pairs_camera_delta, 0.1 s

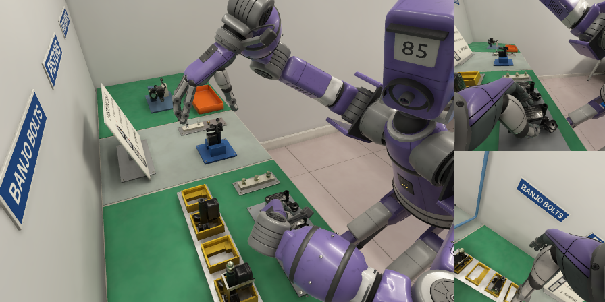R -39 -84 636, 4 80 59, -93 24 -26, 96, tips 15 -12 123, 21 106 124, 4 106 125, -13 107 122. L 176 190 781, 61 48 63, 36 54 -76, 41, tips 15 -18 125, 24 -75 125, 6 -74 125, -10 -40 66. Base. Camera 1491, -4 -80 -59

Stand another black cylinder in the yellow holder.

R: position x=+0 y=+0 z=+0 | L: position x=+2 y=+5 z=+5 rotation rx=+0.0 ry=-0.1 rz=+0.1 grip=-8 thumb thumb_x=+0 thumb_y=-4 thumb_z=+0 index index_x=+0 index_y=+5 index_z=+0 middle middle_x=+0 middle_y=+5 middle_z=+0 ring ring_x=+0 ring_y=+0 ring_z=+0 | base forward=+0 left=+0 turn_left=+0.0
